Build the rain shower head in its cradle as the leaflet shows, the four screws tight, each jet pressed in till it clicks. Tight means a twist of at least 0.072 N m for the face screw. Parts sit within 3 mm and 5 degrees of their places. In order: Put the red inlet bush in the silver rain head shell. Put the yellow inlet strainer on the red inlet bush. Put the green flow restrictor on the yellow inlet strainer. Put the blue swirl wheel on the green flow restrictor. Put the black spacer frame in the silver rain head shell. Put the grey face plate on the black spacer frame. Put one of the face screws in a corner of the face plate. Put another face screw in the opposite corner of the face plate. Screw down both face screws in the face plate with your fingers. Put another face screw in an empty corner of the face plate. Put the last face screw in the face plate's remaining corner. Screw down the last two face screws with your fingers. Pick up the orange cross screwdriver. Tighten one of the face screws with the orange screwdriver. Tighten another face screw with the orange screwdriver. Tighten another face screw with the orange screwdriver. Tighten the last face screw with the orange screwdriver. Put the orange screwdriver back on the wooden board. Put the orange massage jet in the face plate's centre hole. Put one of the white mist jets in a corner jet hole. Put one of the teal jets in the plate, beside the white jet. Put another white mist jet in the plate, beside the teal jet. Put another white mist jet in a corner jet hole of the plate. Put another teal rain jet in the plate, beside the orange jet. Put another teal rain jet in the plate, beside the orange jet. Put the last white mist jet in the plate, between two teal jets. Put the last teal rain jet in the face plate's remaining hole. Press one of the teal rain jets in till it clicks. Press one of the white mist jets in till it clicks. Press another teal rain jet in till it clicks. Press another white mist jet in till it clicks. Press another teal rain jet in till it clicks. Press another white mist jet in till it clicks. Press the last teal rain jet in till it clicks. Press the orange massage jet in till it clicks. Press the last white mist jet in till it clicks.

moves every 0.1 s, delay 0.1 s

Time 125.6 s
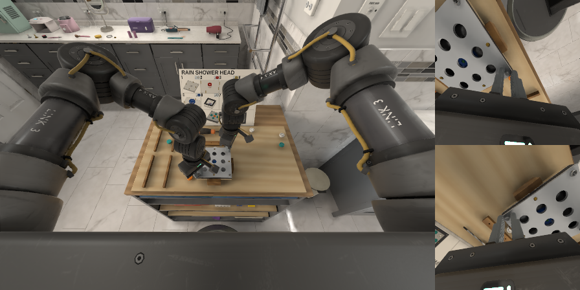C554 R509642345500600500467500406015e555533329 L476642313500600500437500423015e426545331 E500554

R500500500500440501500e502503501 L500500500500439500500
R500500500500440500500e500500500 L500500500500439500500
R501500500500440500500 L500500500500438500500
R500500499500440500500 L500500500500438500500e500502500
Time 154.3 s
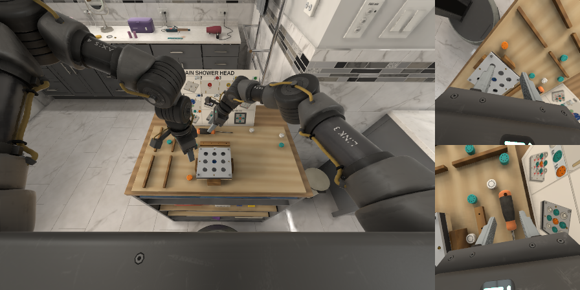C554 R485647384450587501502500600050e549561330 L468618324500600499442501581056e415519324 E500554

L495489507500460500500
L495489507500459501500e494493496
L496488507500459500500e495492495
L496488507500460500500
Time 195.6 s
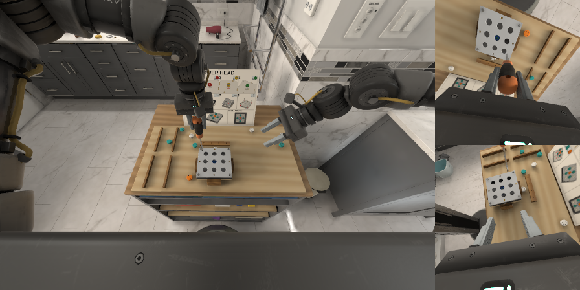C554 R539606333433574500501500600056e635539295 L479599339500600500401500484033e423509321 E500554

L502502495491463495500
L504504495487467487500
L506506495485471480500
L506507496485473476500
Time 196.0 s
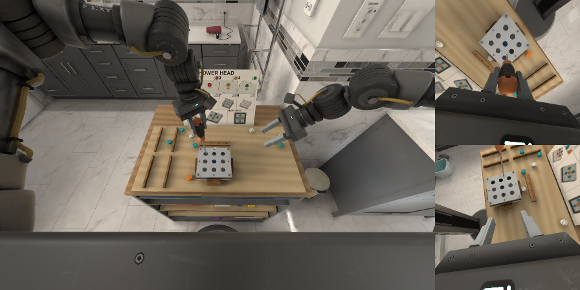C554 R539606333433574500501500600056e634539295 L480600337514598489421504439033e416516324 E500554

L506506496485473474500
L507505497486473473500
R498499499500500501500 L507504498487473474500
R486497501500500503500 L507504499487474475500
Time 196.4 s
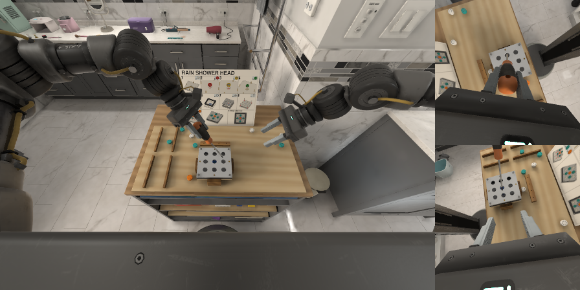C554 R539606333433574500501500600056e635539295 L484603336553583483454512412033e393535322 E500554

R472495502500500506500e489501513 L506504499487476476500
R457492504500500509500 L504503500489479478500
R448490504500500511500 L503502500491482482500
R443489504500500512500 L502501500493487487500
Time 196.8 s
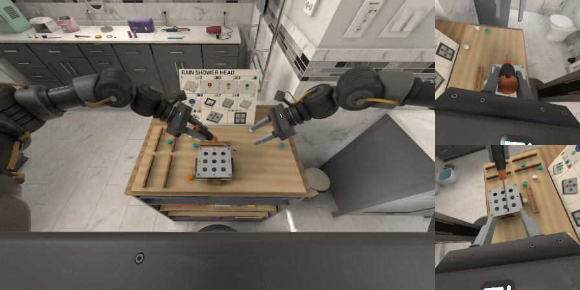C554 R526603334426568500501500600056e631540300 L486604336580559493488505401033e375556313 E500554

R446490504500501512500 L502501500496492492500
R451497504501501510500e474514524 L502500500498496496500
R458505503501500507500
R464512501
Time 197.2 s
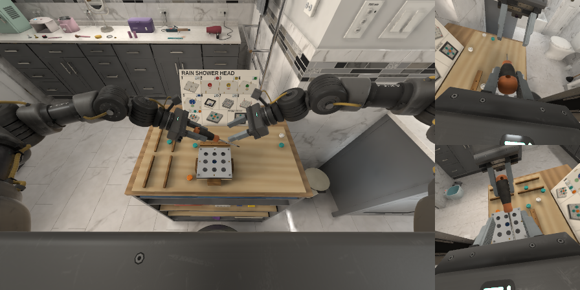C554 R504602336417556501501500600056e620547311 L486606336586551499499500400033e370565308 E500554

R469517500
R474516500 L500500500500500499500
R479513500
R488508500
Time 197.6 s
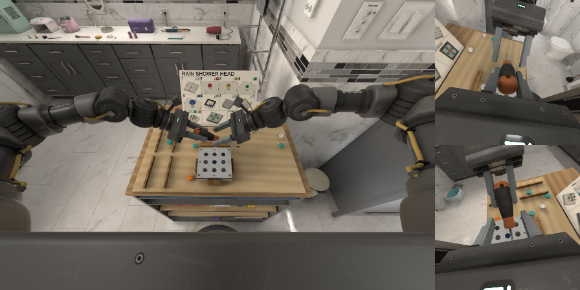C554 R492609336416555501501500600056e610553318 L486606336587550499499500400033e370565308 E500554

hold
hold
hold
hold
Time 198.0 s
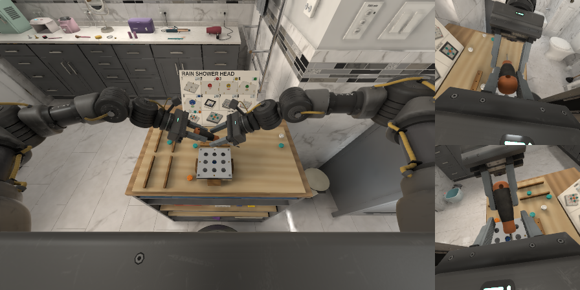C554 R490610336416555501501500600056e607555320 L486606336587550499499500400033e370565308 E500554

R500500500500500500460
R499500500500500500460
R500500500500500500460
hold
R500500499500500500460
